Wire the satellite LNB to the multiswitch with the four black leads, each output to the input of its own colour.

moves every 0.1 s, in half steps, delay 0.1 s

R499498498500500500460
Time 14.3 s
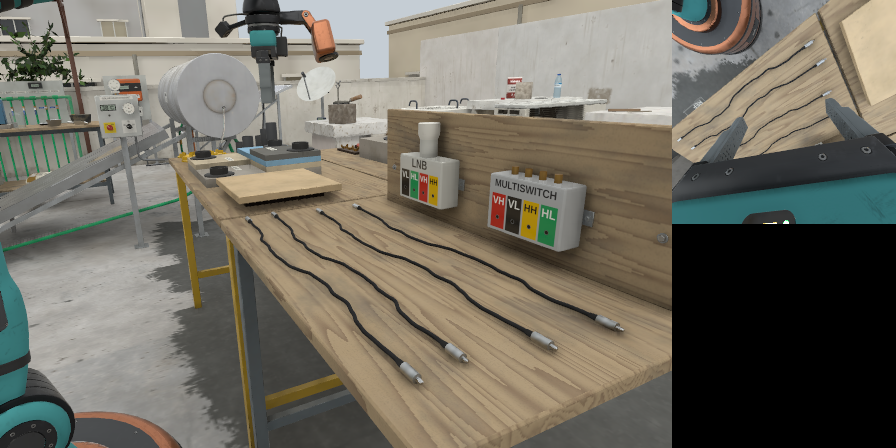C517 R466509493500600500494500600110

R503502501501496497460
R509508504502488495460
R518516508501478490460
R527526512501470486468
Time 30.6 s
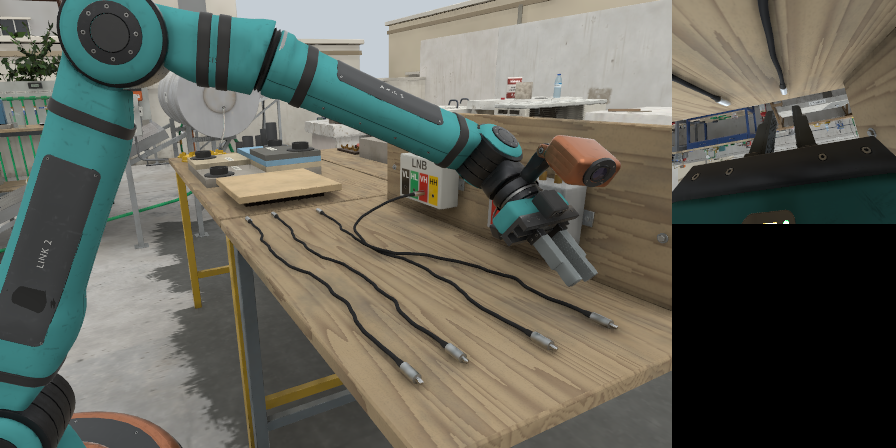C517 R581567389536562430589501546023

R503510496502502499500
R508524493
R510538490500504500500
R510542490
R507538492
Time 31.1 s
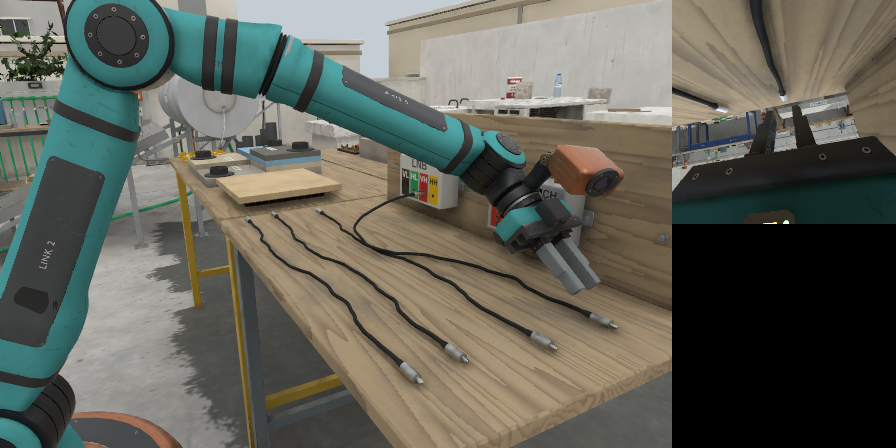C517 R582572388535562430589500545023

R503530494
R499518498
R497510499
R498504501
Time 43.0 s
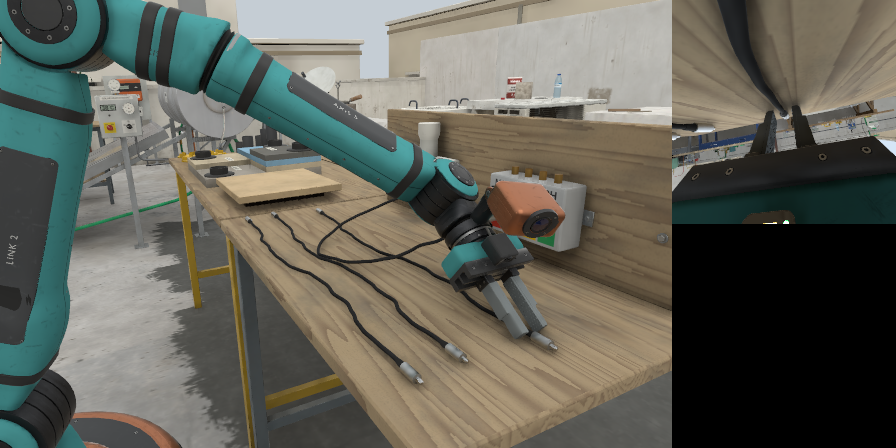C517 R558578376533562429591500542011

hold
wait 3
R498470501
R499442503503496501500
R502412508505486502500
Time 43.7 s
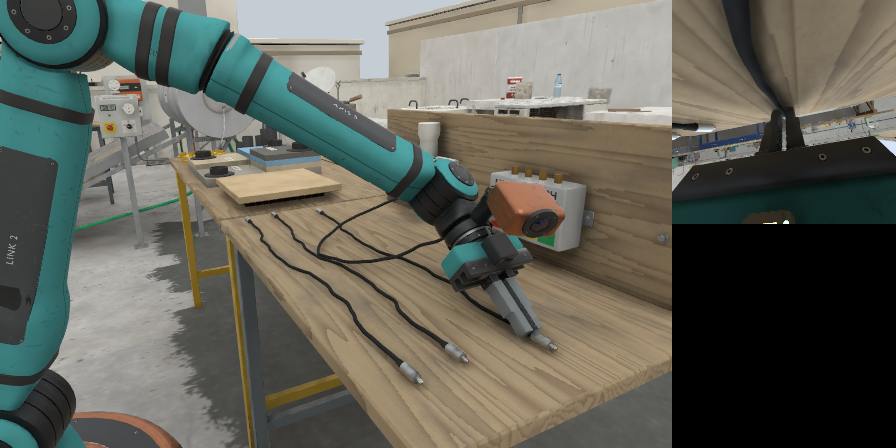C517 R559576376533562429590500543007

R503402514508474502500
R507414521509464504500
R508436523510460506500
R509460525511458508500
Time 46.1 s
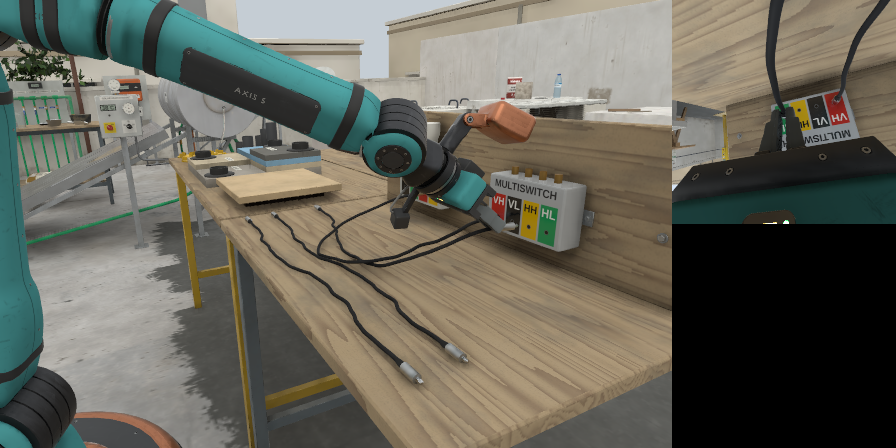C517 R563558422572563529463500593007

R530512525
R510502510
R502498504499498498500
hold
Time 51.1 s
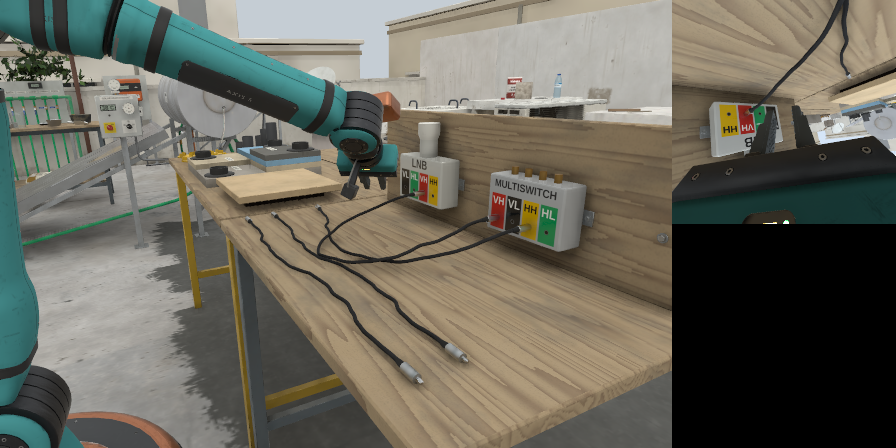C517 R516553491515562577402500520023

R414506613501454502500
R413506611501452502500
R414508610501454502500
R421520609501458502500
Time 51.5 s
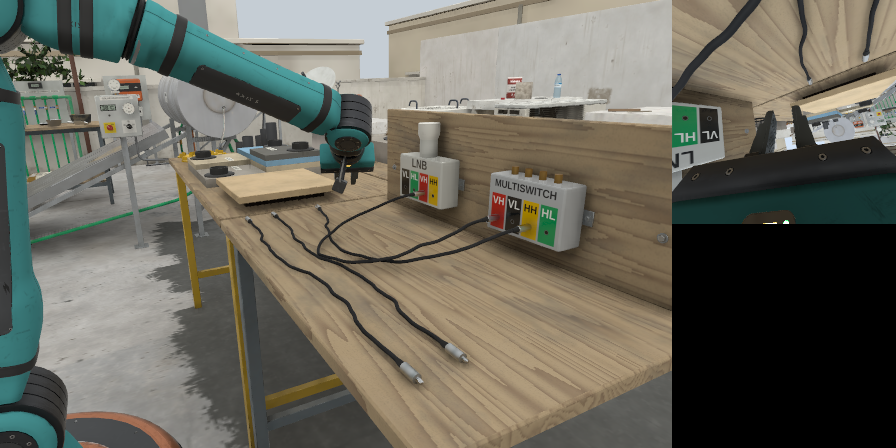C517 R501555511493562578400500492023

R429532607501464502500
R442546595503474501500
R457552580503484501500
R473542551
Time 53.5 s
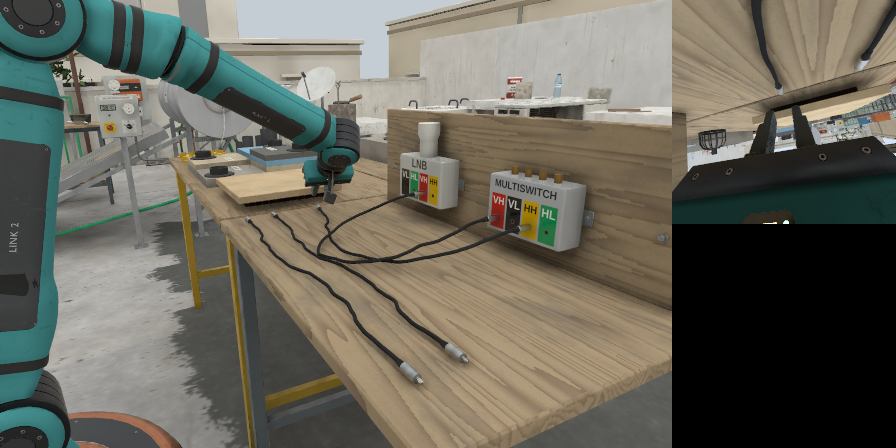C517 R488568532479561576404500473023

R496544514
R498540508
R498532505
R498520501
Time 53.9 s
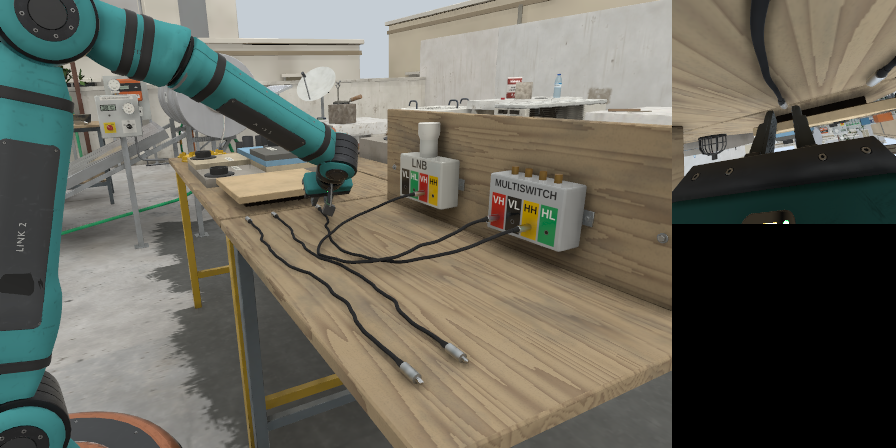C517 R488576535479561576404500474023

R497510499
hold
hold
R497498499500502500477
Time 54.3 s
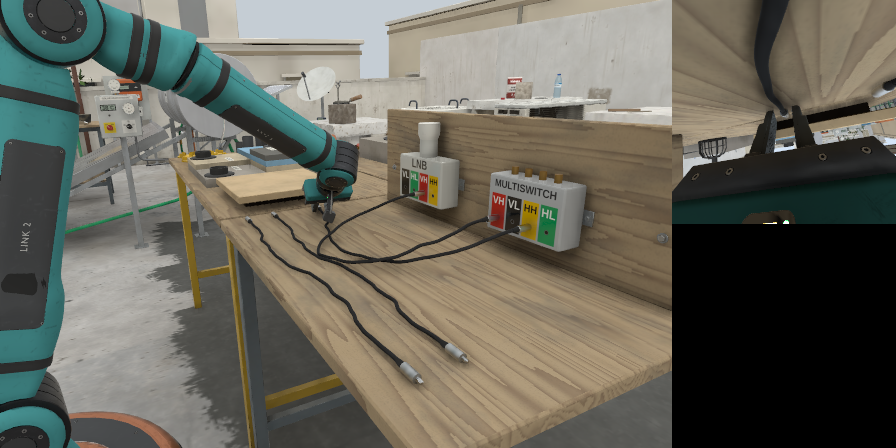C517 R488578535479561576404500474023

hold
hold
R499496498
hold
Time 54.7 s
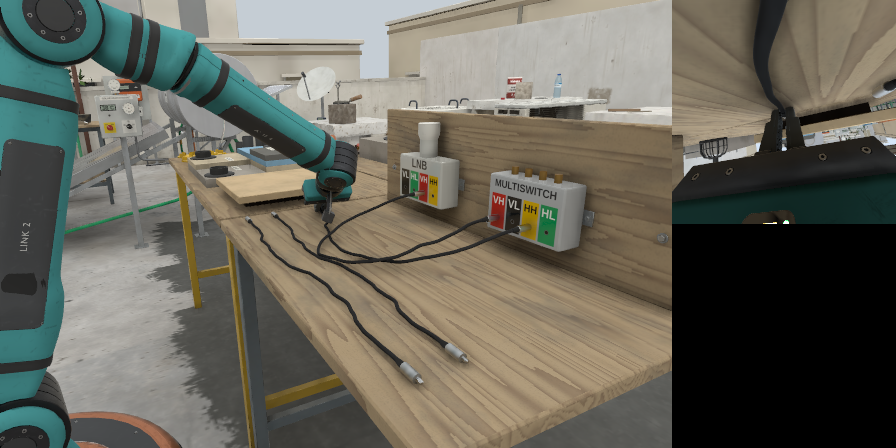C517 R488578535480561576403500474007

hold
R498472496
R502444495499502498500
R509414484494510497500
R520406473487518498500
R529420461482528496500
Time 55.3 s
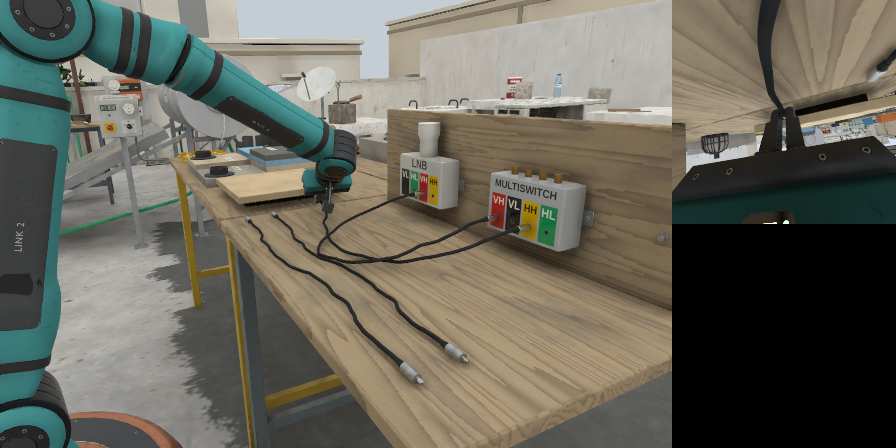C517 R489568534483563576403500478007

R535444456478534498500
R538468452477536496500
R539484451478538498500
R540492448478538498500
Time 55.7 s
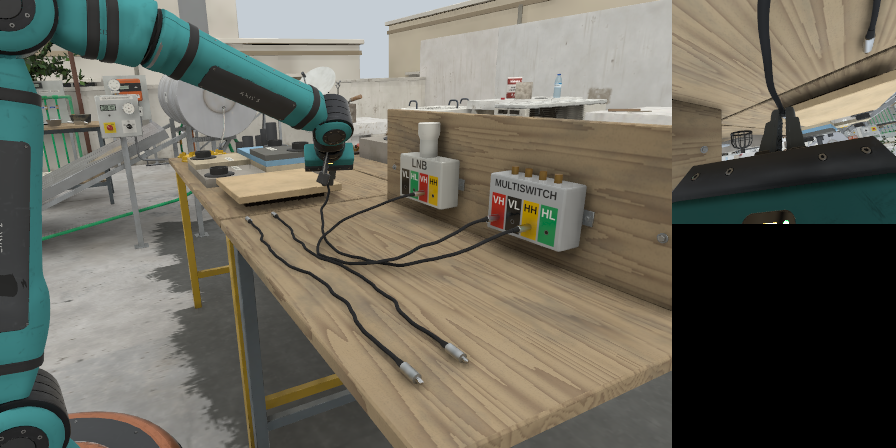C517 R496559526498573569400499498007

R542494448480540502500
R543494445483542502500
R545494444488542502500
R545492441491542500500
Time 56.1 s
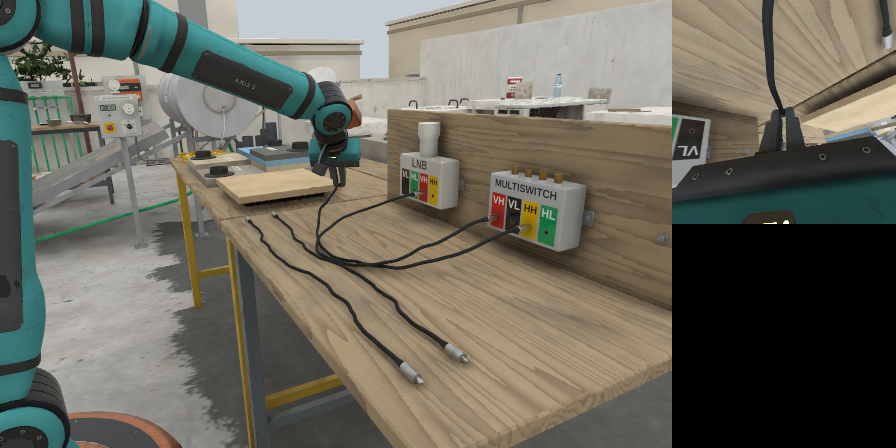C517 R504559517513580558403499523007

R545494441496544500500
R544494439499544498500
R544494439503544496500
R543494440506542494500
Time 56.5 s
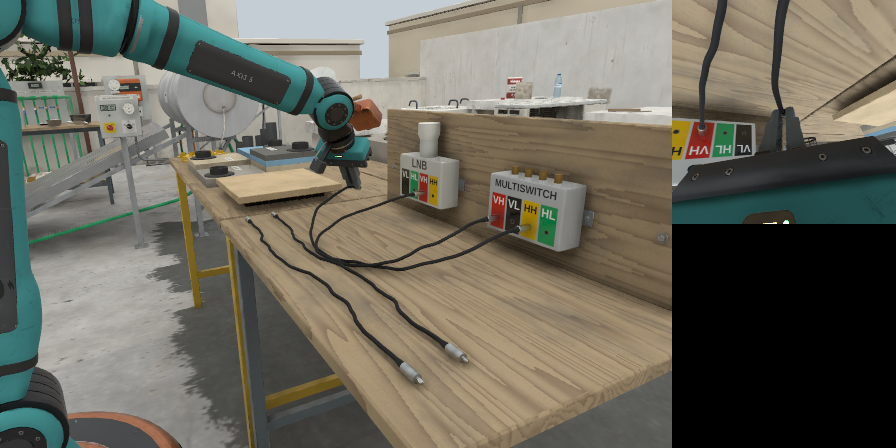C517 R512558506528581551412499548007

R544492442508542493500
R542492443510542490500
R540494444511540487500
R539494447512540484500
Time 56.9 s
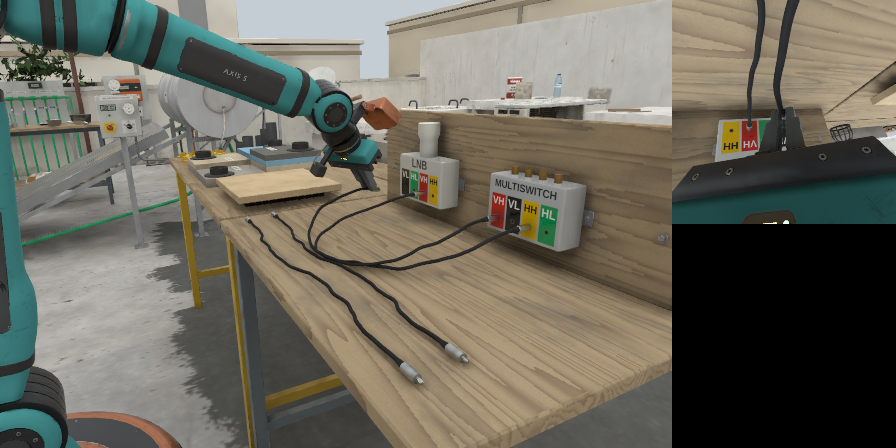C517 R520557496544577546428499570007

R542494448513538482500
R548498451512538480500
R558504459512536480500
R568514479509530484500
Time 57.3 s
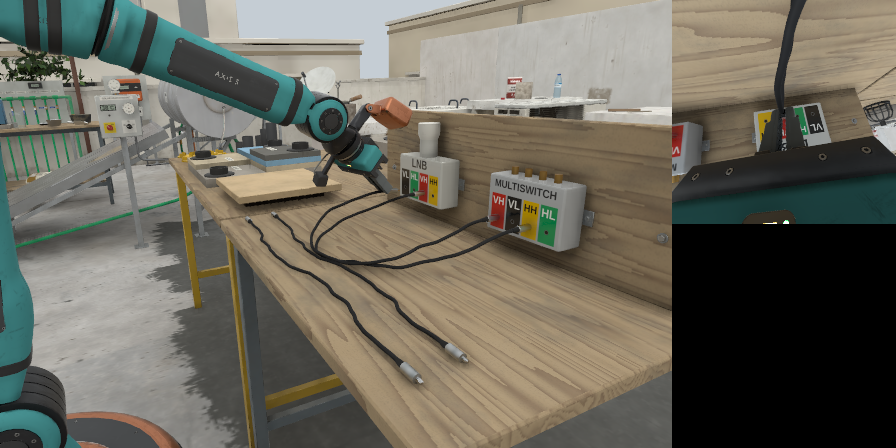C517 R529557487562568539447500585007

R573522497507522487500
R557520505504512491500
R534512504
R512500500
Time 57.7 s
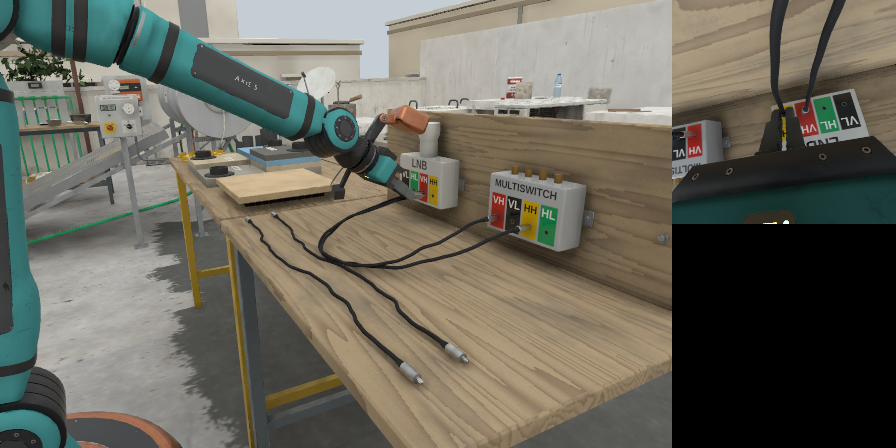C517 R541561487571562534458500591007

R503498501
R500498500
hold
hold
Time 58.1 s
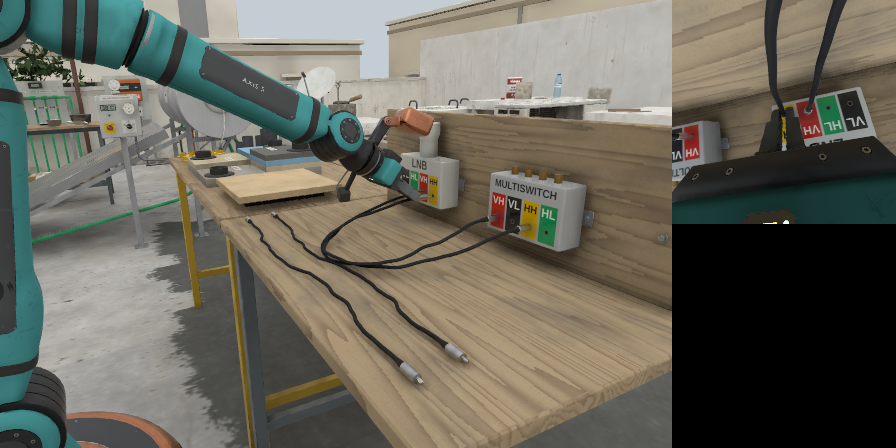C517 R542561487572561534458500591007

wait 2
R502498499498500501500
R505498502
R506498503
R508496502
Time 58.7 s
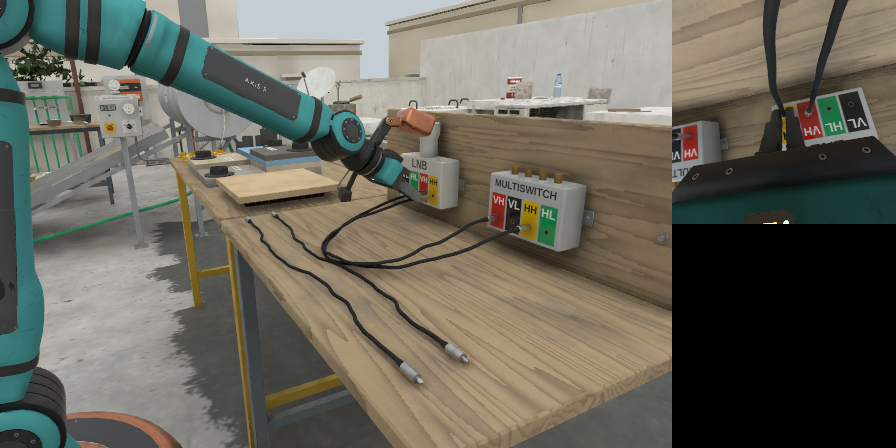C517 R543561487571562533458500591007

R508496502
R509496504
R509496504
R509496504
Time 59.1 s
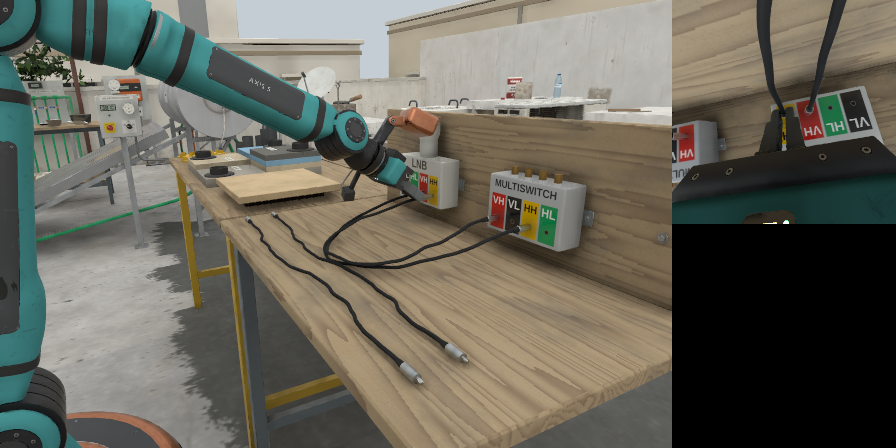C517 R544561488571562533458500591007

R512498505
R515498506
R515498508
R515498508
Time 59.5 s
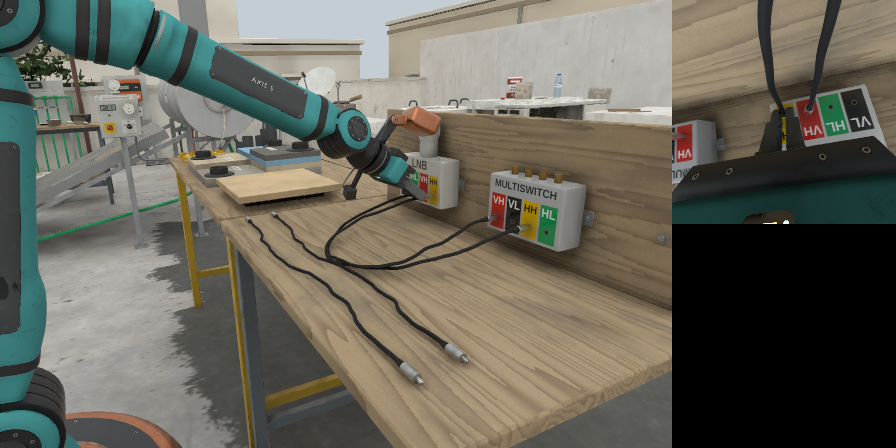C517 R545561489571563533458500591007

hold
hold
R503498501
R496498497
R494498497
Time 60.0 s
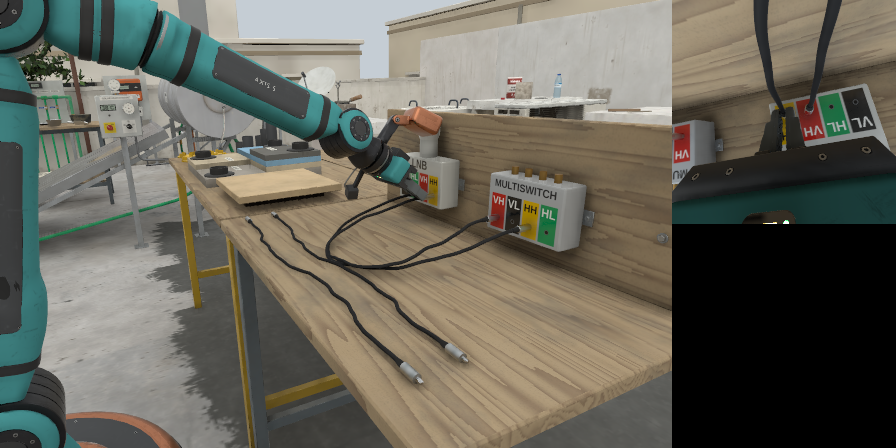C517 R546561489571563533458500591007

hold
R494498497
hold
hold
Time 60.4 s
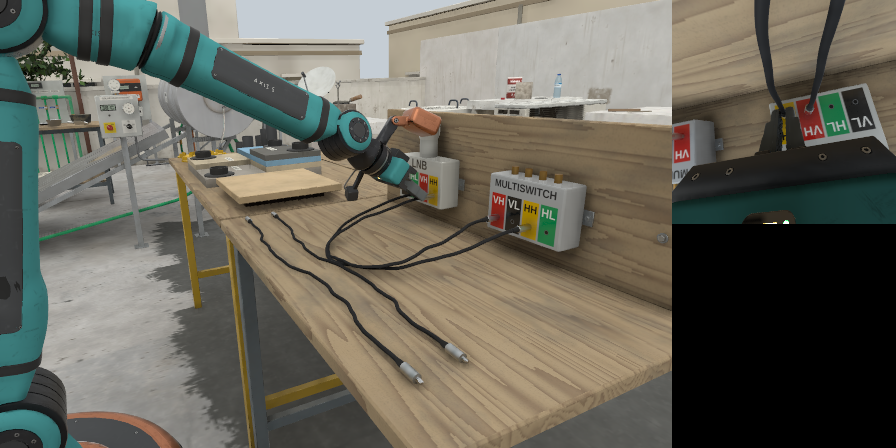C517 R546561489572561533458500591007

R496498497500500500516
hold
R496494497
R494490497501498502500
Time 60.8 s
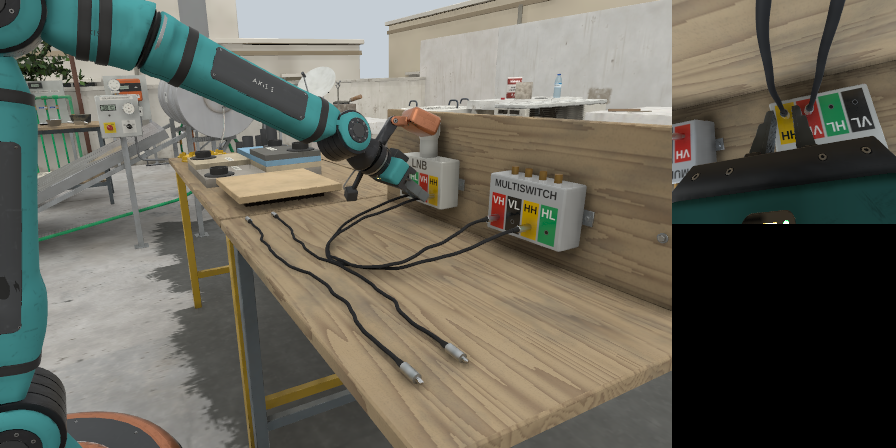C517 R545561489572561533458500591023

R483476493499498503500
R467462490499496503500
R445450491497488506500
R429446495494478510500
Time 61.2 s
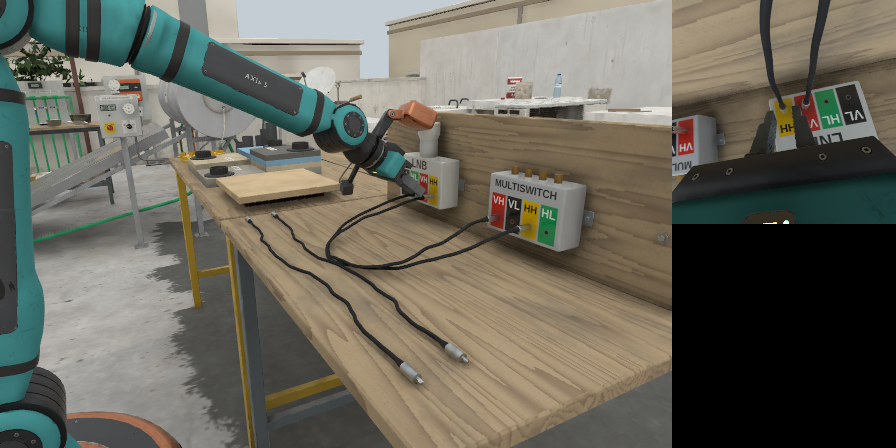C517 R540556488569563535455500589023

R422458504492470515500
R424474512489464517500
R430492518487462518500
R435498522486460517500
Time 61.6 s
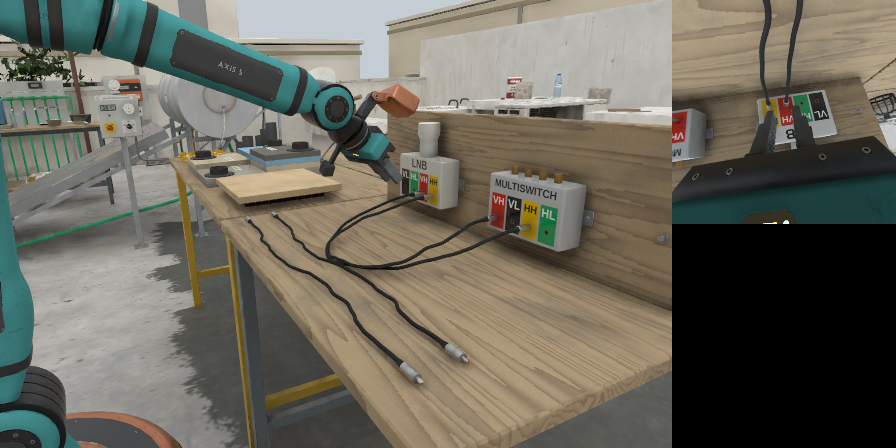C517 R527551489555572543438501578023

R435502524488460516500
R435504524489458513500
R433506523490458510500
R430506522490458507500
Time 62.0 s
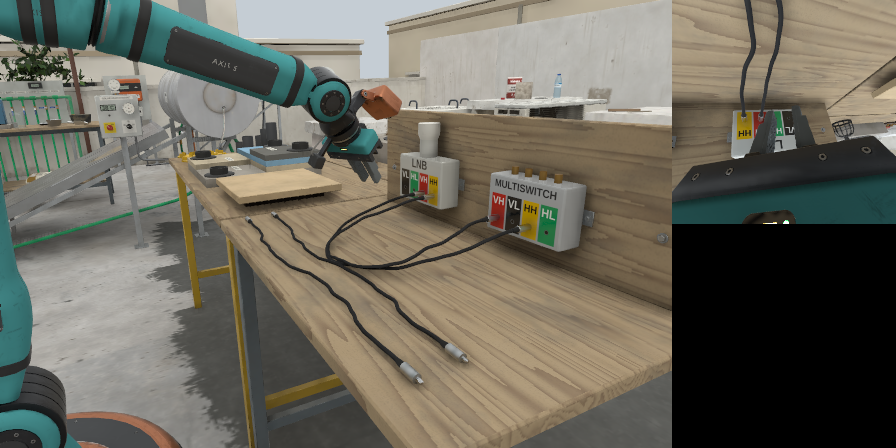C517 R516552493537579549420501560023

R428506523494456506500
R428504523496456505500
R430504522499456503500
R430504522501456502500
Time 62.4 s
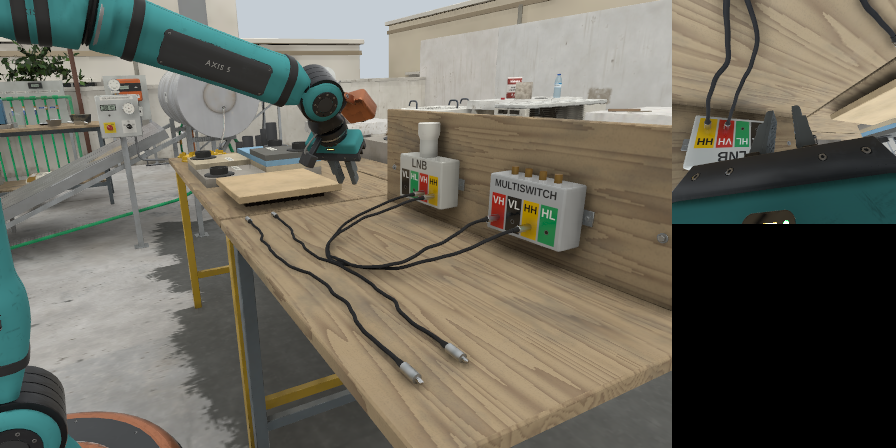C517 R503553498521582554407500537023

R430504522504456500500
R430504522506456499500
R430506522509458500500
R432506521512458500500
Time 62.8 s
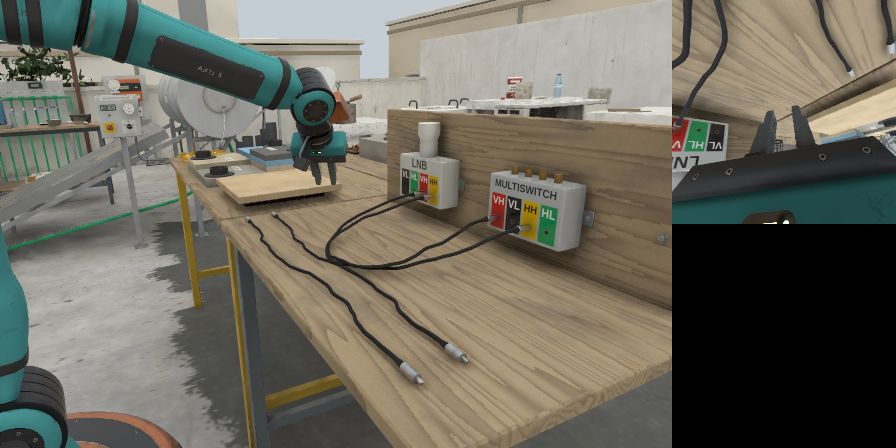C517 R490554502506580560401500510023

R434504520514458501500
R435502519517460502500
R435504519520460503500
R435506519521462505500
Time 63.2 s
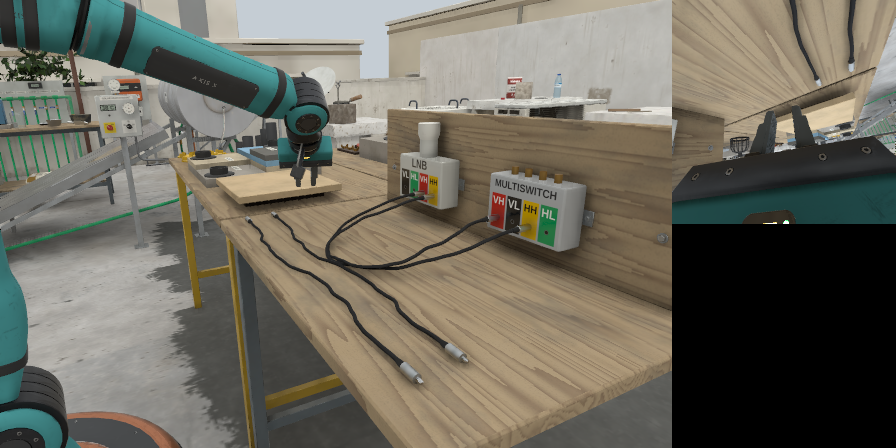C517 R479555506490573567401500485023

R433514527522462506500
R431526536521462509500
R437542543517470507500
R446554548512478505500
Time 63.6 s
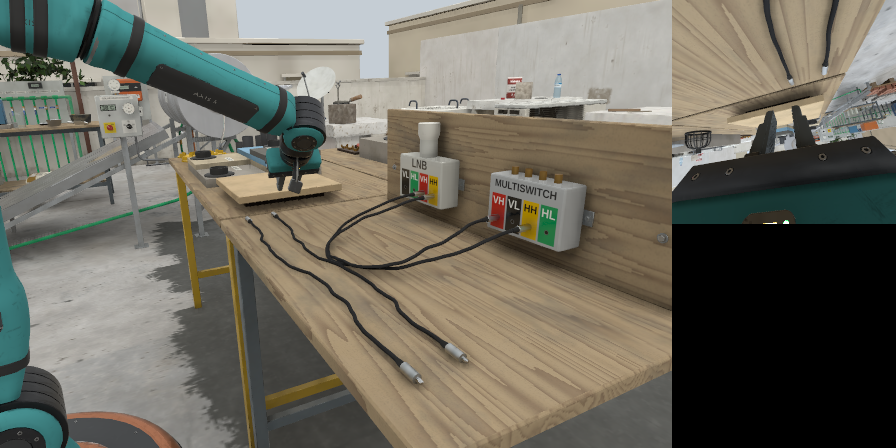C517 R467560512472564571407500463023

R464546538506488503500
R481530524
R491512509
hold
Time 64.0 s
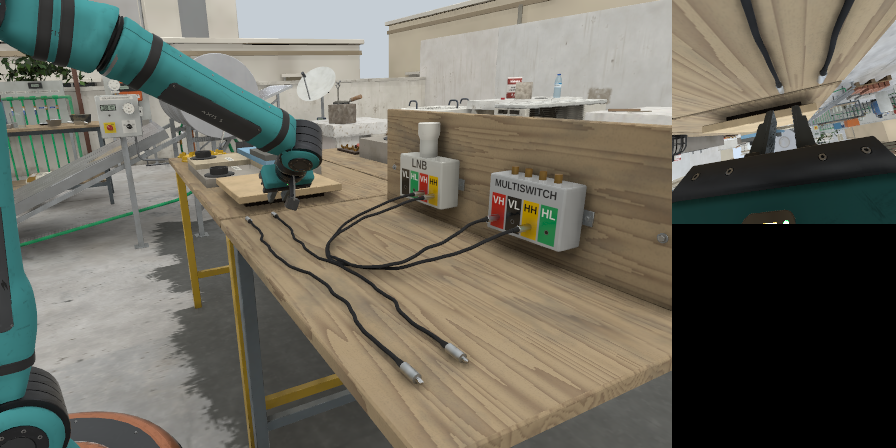C517 R462566518467562571409500458023

R497500499
hold
hold
hold
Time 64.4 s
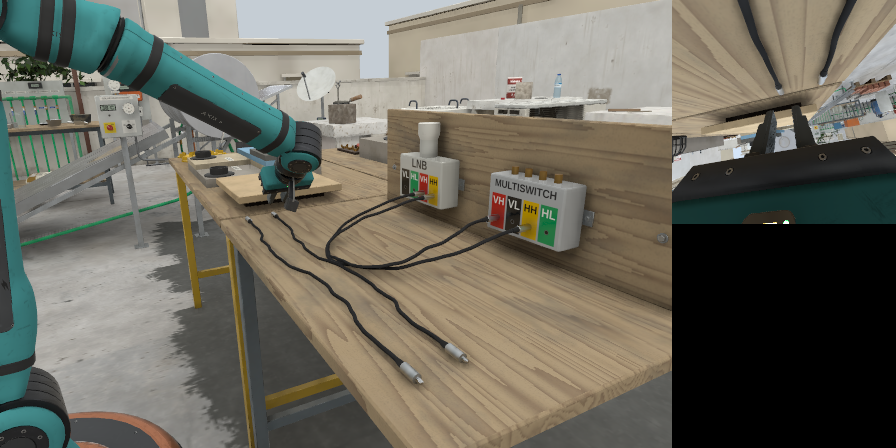C517 R462567518467562572409500458023

R497510504
R498526508
R495540512
R495544512
R495538507
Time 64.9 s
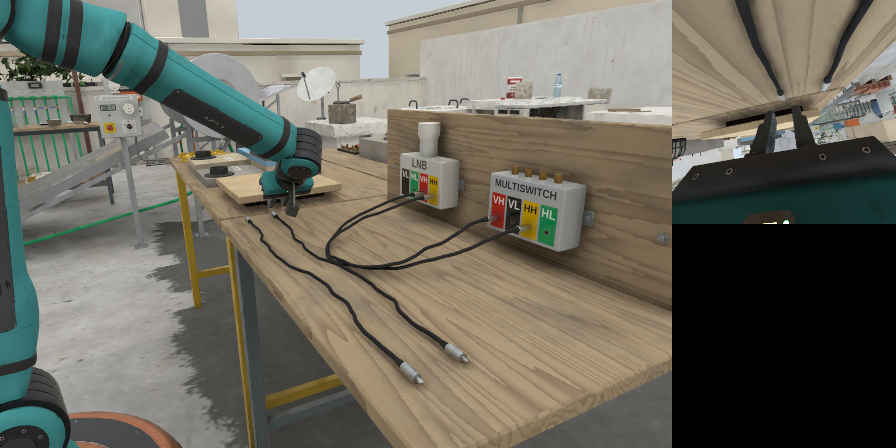C517 R462572520467562571409500458023

R497530504
R497520499
R497512499
hold
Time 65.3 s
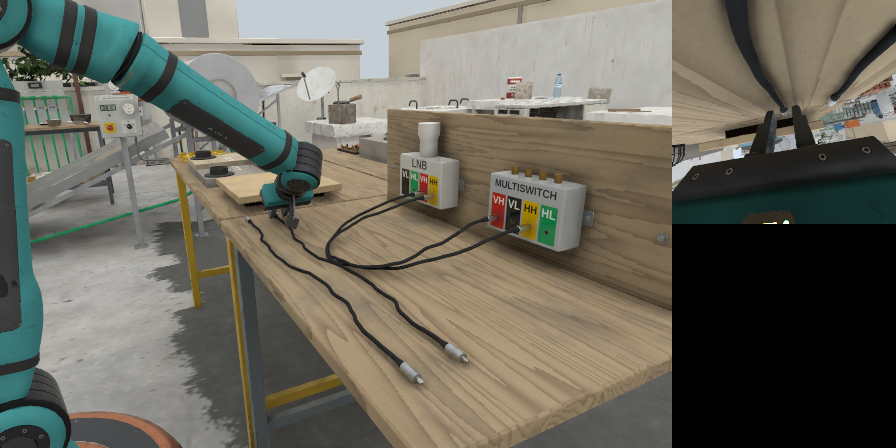C517 R462578521467561572409500458023

hold
hold
R499496498500500500477
hold
hold
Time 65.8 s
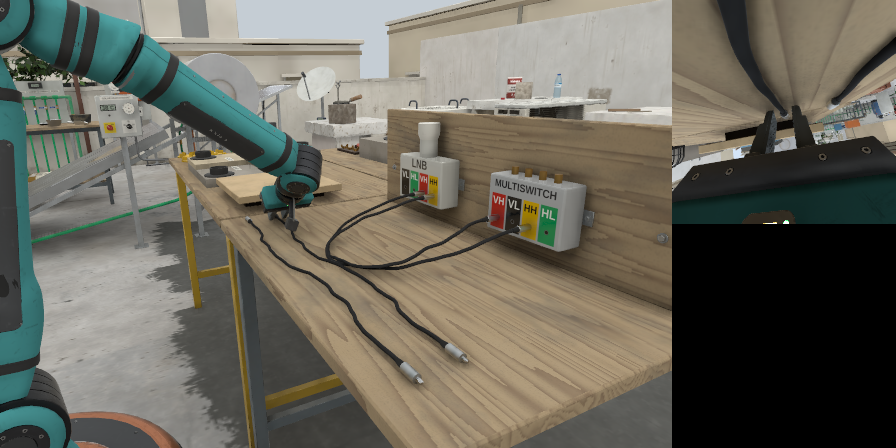C517 R461578521467562571409500458013

hold
hold
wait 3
R501470497
R504442498500504500500
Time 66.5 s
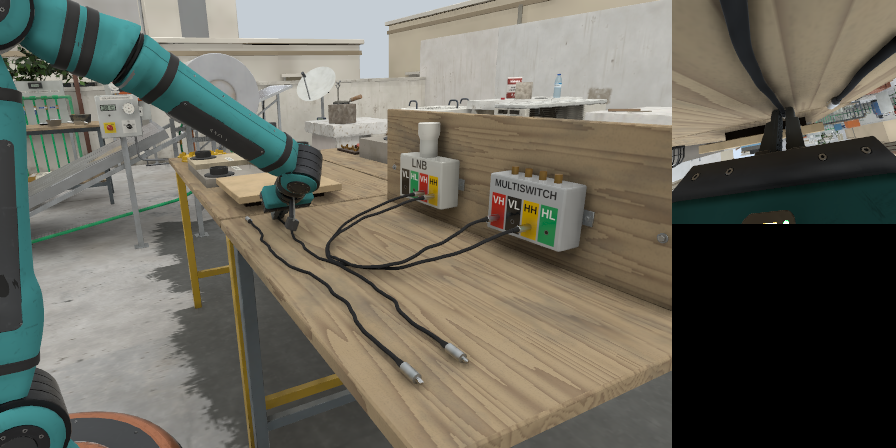C517 R462577521467562571409499458006

R515414494496514497500
R529406491494524497500
R543420488491534496500
R552446487489540497500
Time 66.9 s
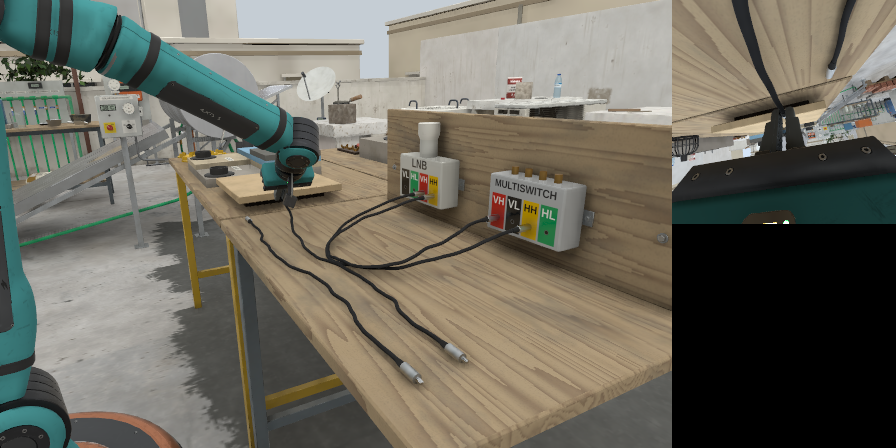C517 R466562520476565573405499470006

R554470486489544497500
R554484486489544497500
R554492486489546497500
R556494486490546499500
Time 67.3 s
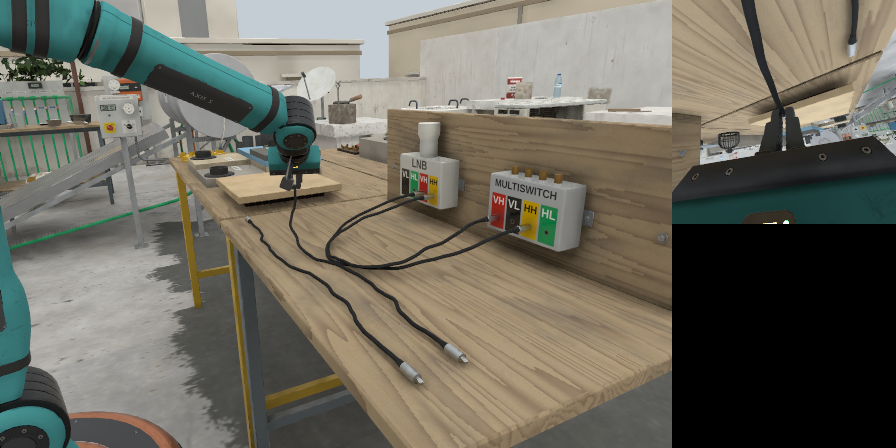C517 R477559518497570571400499497006

R558496485490546499500
R558494485493546499500
R558494485496546500500
R558494485499546498500
